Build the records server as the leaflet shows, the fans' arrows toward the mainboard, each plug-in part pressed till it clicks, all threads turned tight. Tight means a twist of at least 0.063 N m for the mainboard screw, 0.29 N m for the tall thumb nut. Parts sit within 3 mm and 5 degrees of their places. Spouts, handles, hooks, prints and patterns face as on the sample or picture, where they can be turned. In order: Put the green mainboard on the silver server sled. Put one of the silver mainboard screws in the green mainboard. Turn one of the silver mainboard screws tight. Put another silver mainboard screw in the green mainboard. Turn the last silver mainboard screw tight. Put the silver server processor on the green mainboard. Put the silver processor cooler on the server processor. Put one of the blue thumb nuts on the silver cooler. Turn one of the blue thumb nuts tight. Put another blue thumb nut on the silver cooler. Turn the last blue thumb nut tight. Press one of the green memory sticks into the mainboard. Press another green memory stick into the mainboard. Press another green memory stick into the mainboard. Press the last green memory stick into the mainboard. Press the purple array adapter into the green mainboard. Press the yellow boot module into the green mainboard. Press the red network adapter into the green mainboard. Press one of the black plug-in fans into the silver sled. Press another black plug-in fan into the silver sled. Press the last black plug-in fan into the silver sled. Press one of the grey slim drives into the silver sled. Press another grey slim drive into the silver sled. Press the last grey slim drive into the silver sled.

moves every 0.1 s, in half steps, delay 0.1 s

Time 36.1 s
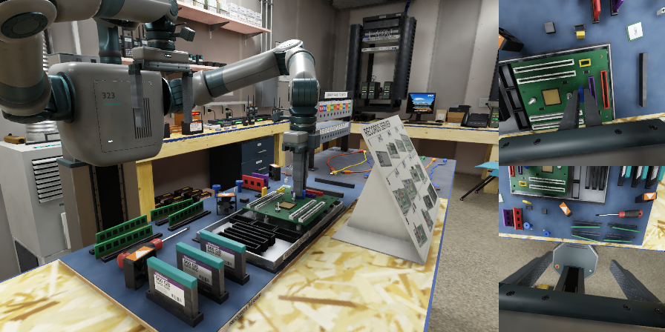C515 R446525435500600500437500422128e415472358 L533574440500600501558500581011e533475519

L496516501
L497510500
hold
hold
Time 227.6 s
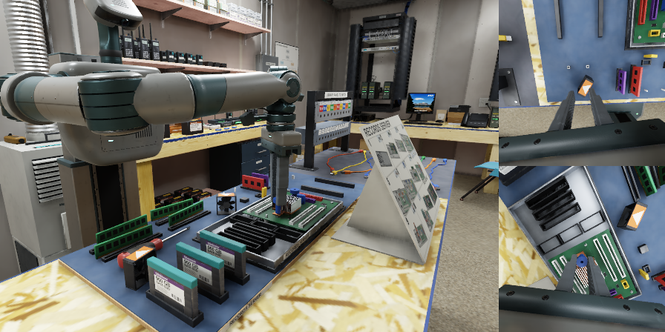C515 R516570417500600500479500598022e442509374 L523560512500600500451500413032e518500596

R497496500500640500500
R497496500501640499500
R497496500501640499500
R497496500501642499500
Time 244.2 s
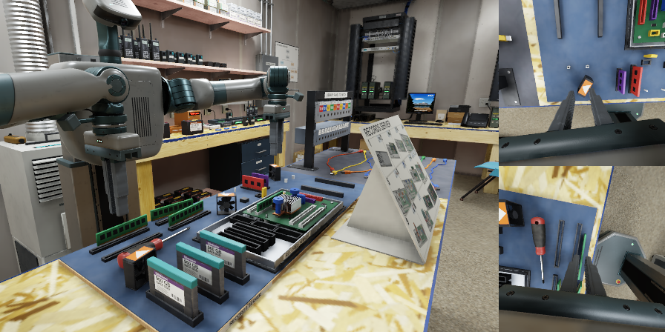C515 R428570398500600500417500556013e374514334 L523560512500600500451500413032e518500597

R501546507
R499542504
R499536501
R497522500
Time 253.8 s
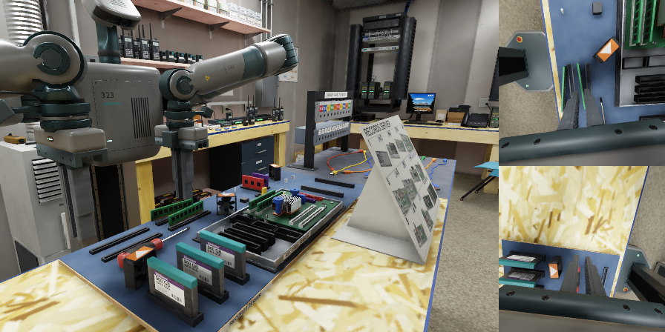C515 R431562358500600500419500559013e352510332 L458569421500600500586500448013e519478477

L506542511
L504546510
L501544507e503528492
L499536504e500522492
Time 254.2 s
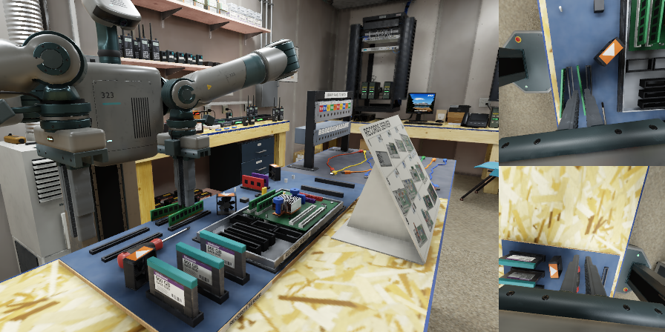C515 R431562358500600500419500559013e352510332 L459575422500600500586500448013e520483476

L497522503e500514494
L500510503e500508497
R500496503
hold
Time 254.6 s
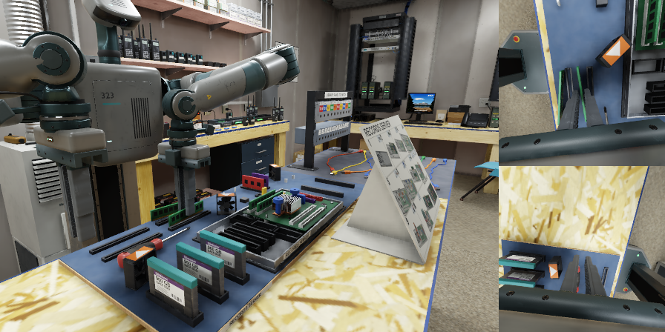C515 R431562358500600500419500559013e352510332 L459580423500600500586500448013e520485475

hold
hold
L499498501500500500487
hold
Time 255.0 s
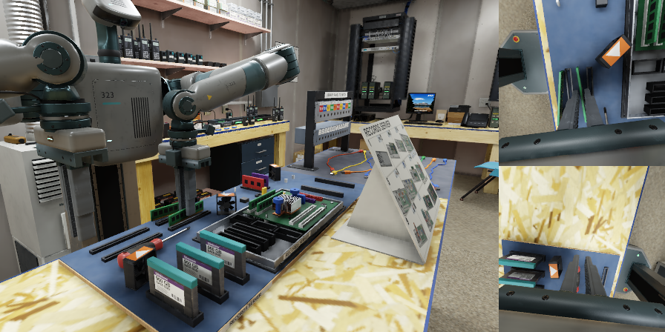C515 R431562358500600500419500559013e352510332 L459580423500600500586500448012e520485475

hold
L500498503
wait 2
L500490503
L500474503
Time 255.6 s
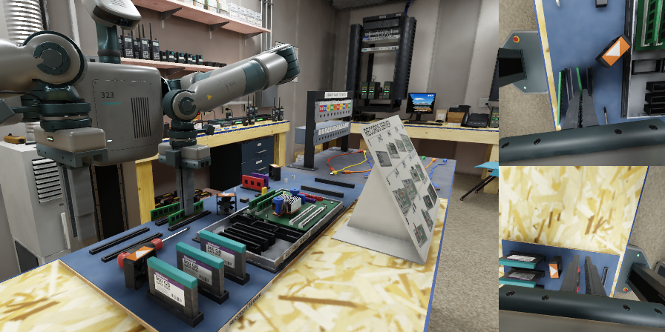C515 R431562358500600500419500559013e352510332 L459580423500600500586500448003e520485475

L506444503
L516410502
L542398498500502500500
L581410494
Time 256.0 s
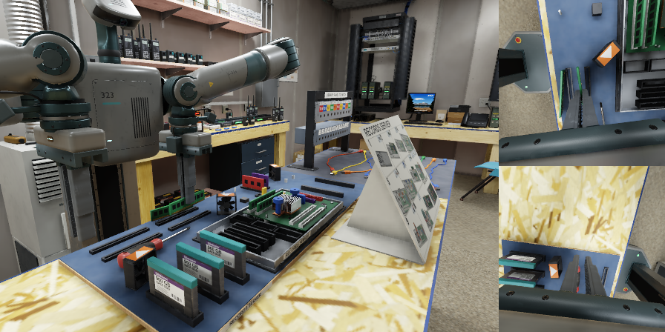C515 R431562358500600500419500559013e352510332 L461570422500600500586500448003e520480478

L616440490500504500500e533486571
L639468487500504500500e537504573
L649488489500504500500e535518564
L650496487500504500500e532526555
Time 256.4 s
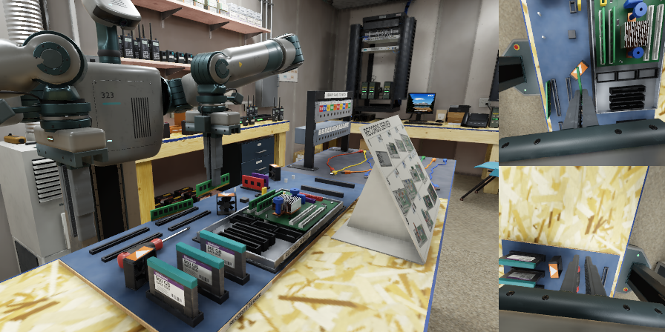C515 R431562358500600500419500559013e352510332 L480560420500600500584500446003e525476489

L651498489e526528544
L653498487500504497500e521526536
L653500487e517526526
L653500487499504499500e513526516
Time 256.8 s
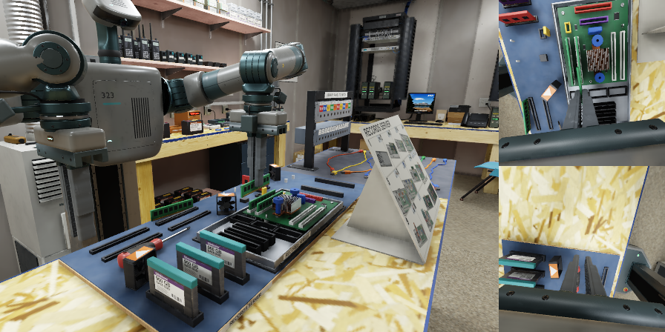C515 R431562358500600500419500559013e352510332 L509560418499600501583501444003e530481500

L647508487499504499500
L639522487
L610534490499504496500
L569542494
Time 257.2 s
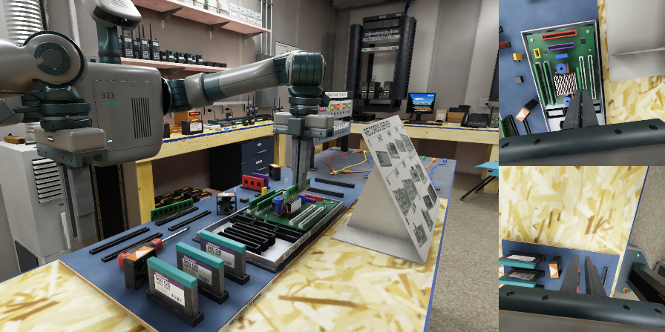C515 R431562358500600500419500559013e352510332 L531562416498600500582502443003e532485501

L534536498
L508522500
hold
hold
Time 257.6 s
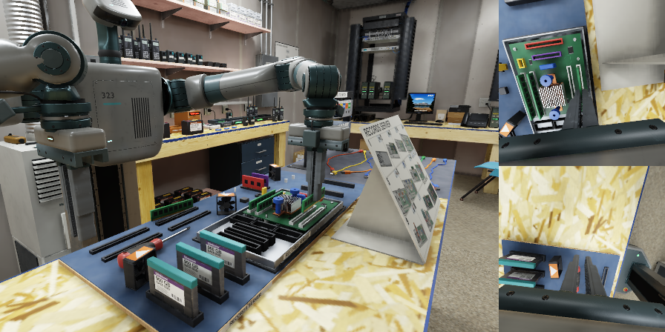C515 R431562358500600500419500559013e352510332 L537567415500600500581500442003e532490500

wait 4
L499498501
hold
hold
hold
L499514501
L497528503e500514494
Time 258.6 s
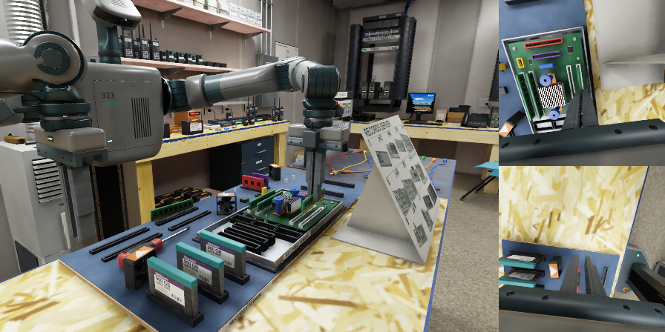C515 R431562358500600500419500559013e352510332 L537568415500600500581500442003e532490500

L499540504e501522493
L499540504e501522493
L500536503e501524493
L500532503e500518494
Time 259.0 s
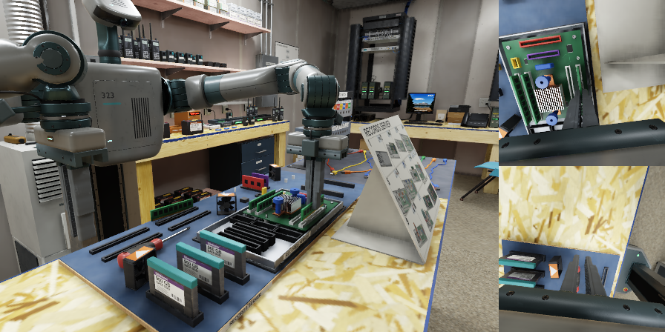C515 R431562358500600500419500559013e352510332 L537573415500600500581500442003e533493499

L499530501
L499538501
hold
L500536503
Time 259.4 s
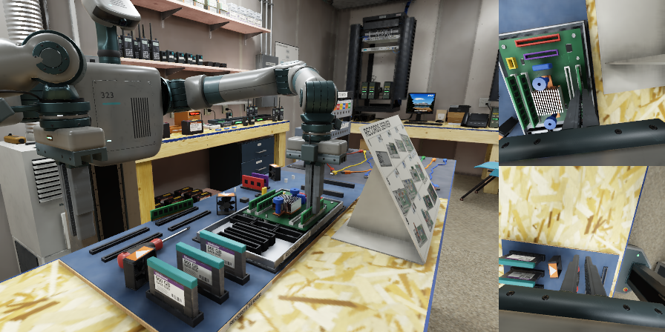C515 R431562358500600500419500559013e352510332 L537575415501600500581499442003e533494499

hold
hold
L500518503
L500506503
L499500501
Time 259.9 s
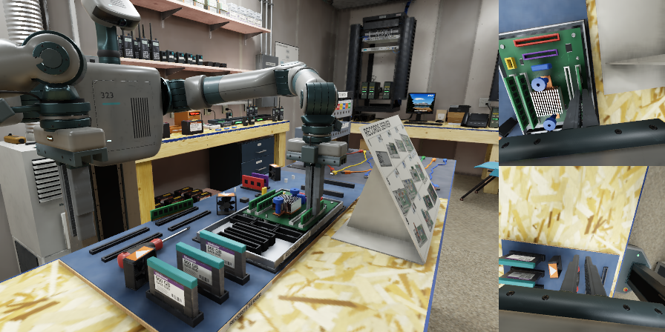C515 R431562358500600500419500559013e352511332 L537576415501600500581499442003e533494499

L499498501
L499496501
hold
hold
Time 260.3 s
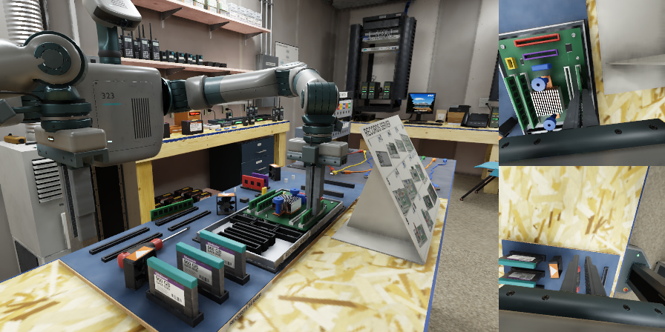C515 R431562358500600500419500559013e352511332 L537576415500600500581500442003e533494499

L499498501500502500510
hold
hold
L500496503
